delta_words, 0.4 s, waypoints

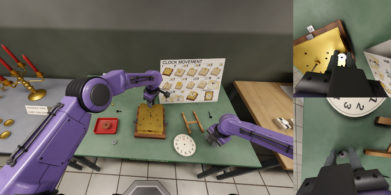R 361 681 246, 0 100 0, -45 0 89, 38. L 28 602 450, 0 100 0, 59 1 81, 24. Base. Head 0 50. Camera 696, 0 77 64, 100 0 0

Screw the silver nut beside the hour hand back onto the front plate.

R right 0 L right 0 cw 31 close 23 B500500500
